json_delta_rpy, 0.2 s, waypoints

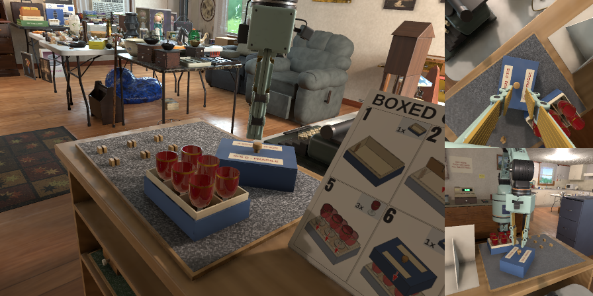R 1019 -267 938, -3 1 -100, -72 -69 2, 38. Base. Camera 514 -716 1169, 62 68 -40, 76 -65 7

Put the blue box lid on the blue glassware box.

{"arm": {"position": {"x": 12.5, "y": -2.1, "z": -9.0}, "rotation": {"roll": -0.4, "pitch": -1.6, "yaw": 0.0}}, "base": {"forward": 0.1, "left": -0.1, "turn_left": 0.0}}
